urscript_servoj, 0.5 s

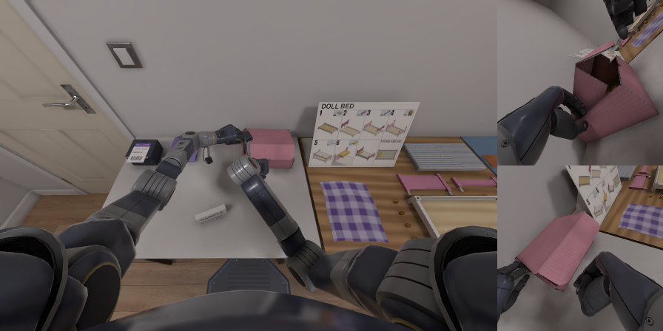R joints -42 19 4 90 -34 -89 128, 505 -11 904, 54 38 -75, 22 -92 -31, 0, tips 21 44 80, 17 47 124, 6 44 74, -10 40 66, -22 39 60. L joints 8 53 -36 14 119 -61 -127, 670 39 860, 41 -51 -76, -12 79 -60, 8, tips 15 -35 125, 24 -59 125, 6 -59 125, -10 -40 66, -22 -39 59. Torso joints 639. Base. Head 0 56. Camera 102 1 1488, 56 0 -83, 0 -100 0
servoj([-0.7339, 0.3316, 0.0625, 1.5725, -0.5993, -1.5567, 2.2348]) # right
rq_move(255) # right
set_thumb([0.021, 0.044, 0.080]) # right
set_index([0.017, 0.047, 0.124]) # right
set_middle([0.006, 0.044, 0.074]) # right
set_ring([-0.010, 0.040, 0.066]) # right
set_little([-0.022, 0.039, 0.060]) # right
servoj([0.1405, 0.9256, -0.6286, 0.2442, 2.0708, -1.0697, -2.2167]) # left
rq_move(233) # left
set_thumb([0.015, -0.035, 0.125]) # left
set_index([0.024, -0.059, 0.125]) # left
set_middle([0.006, -0.059, 0.125]) # left
set_ring([-0.010, -0.040, 0.066]) # left
set_little([-0.022, -0.039, 0.059]) # left
set_torso([0.639])
set_base([0.000, 0.000, 0.0000])
set_head([-0.0003, 0.9781])

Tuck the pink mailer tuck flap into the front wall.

servoj([-0.7406, 0.3605, 0.0657, 1.5776, -0.5862, -1.6209, 2.2193]) # right
set_thumb([0.021, 0.044, 0.081]) # right
set_index([0.017, 0.047, 0.125]) # right
set_middle([0.006, 0.043, 0.075]) # right
servoj([0.1297, 0.9287, -0.6319, 0.2192, 2.0631, -1.0620, -2.2282]) # left
rq_move(255) # left
set_index([0.021, -0.043, 0.119]) # left
set_middle([0.006, -0.062, 0.126]) # left
set_little([-0.021, -0.040, 0.059]) # left
set_base([0.000, 0.000, 0.0001])
